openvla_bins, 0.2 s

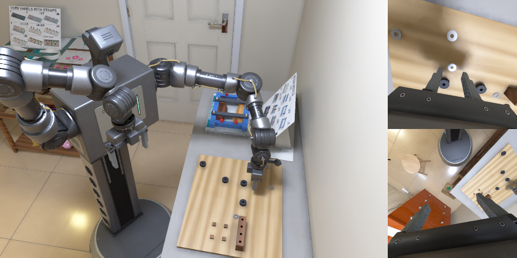R -204 80 1084, 1 74 67, 70 -49 52, 110. L 280 245 1541, 1 74 68, -20 66 -72, 44. Base. Camera 1282, -1 -74 -67

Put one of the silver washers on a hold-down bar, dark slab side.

128 128 128 128 128 128 255 128 129 128 128 128 128 103 128 128 128
